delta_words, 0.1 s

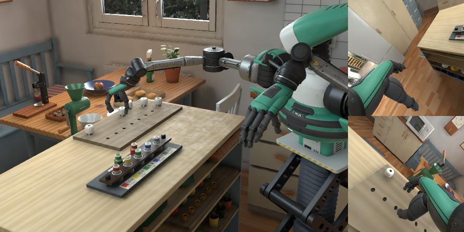R -252 640 1646, 1 100 0, -92 1 39, 56, tips 15 11 124, 24 82 125, 7 83 125, -10 40 66, -22 39 59. L 215 449 962, 0 100 0, 86 0 52, 96, tips 15 12 123, 21 -106 124, 4 -106 125, -13 -107 122, -28 -104 102. Base. Camera 747, -1 38 93, 100 2 0

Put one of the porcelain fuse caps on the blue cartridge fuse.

R left 2 down 3 away 55 cw 5 close 1t501500500i500500500m500500500r500501499l500500500 L right 0 B500500500
